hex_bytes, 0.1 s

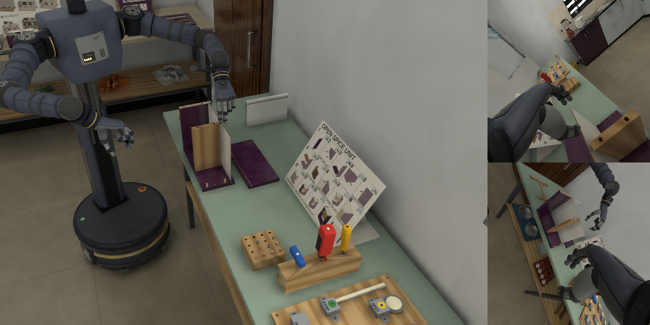R -405 891 1178, 27 94 -21, 63 0 78, 45, tips 15 17 125, 24 77 126, 6 77 125, -10 40 66, -21 39 60. L -81 930 1438, 1 98 -21, -20 20 96, 52, tips 15 -14 125, 24 -82 126, 6 -81 125, -10 -40 66, -21 -39 60. Base. Camera 2086, 0 63 78, 100 -1 0

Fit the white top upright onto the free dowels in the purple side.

8008008008008008008848008008008008008008008008008008008008008008007578F68217E17B57F89168007E38017FA83F8018008387FA800800800800800800800800800
